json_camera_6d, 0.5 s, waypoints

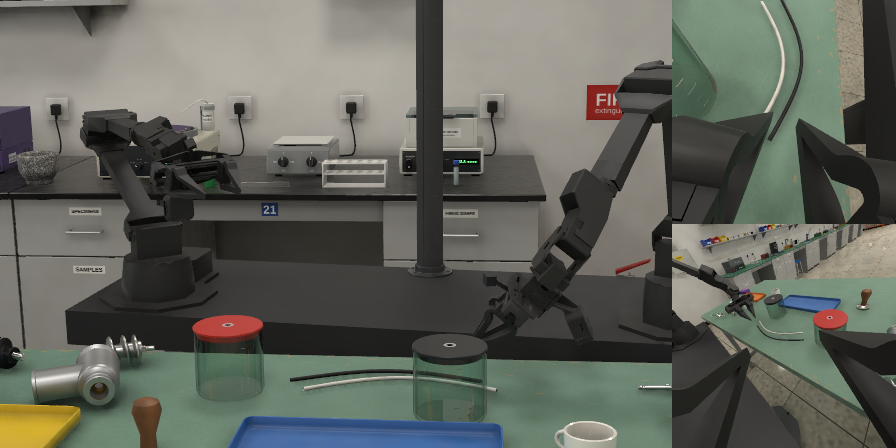R -193 -51 1830, 57 46 -68, -80 13 -58, 66. L 210 173 1628, -62 72 31, 22 -21 95, 23. Camera 1391, -2 -98 -21
{"right": {"position": [-0.193, -0.051, 1.830], "rotation": [0.178, -0.877, -0.446, -0.800, 0.135, -0.584], "gripper": 0.066}, "left": {"position": [0.210, 0.173, 1.628], "rotation": [-0.751, -0.660, 0.029, 0.224, -0.213, 0.951], "gripper": 0.023}}

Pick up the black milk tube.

{"right": {"position": [-0.193, -0.051, 1.830], "rotation": [0.178, -0.877, -0.447, -0.801, 0.134, -0.583], "gripper": 0.066}, "left": {"position": [0.197, 0.222, 1.640], "rotation": [-0.739, -0.673, 0.030, 0.226, -0.205, 0.952], "gripper": 0.024}}
